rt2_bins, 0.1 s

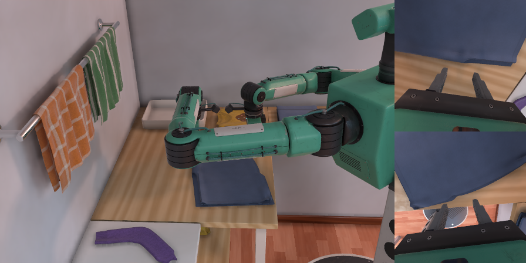R 446 198 917, -1 0 -100, 84 -55 0, 55. L 570 389 921, 1 0 -100, -84 55 -1, 56. Base. Camera -626 1094 1807, 73 -44 -51, -54 -84 -6

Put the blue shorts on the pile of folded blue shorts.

0 129 129 115 128 128 128 121 128 126 115 128 128 127 125 128 128 128
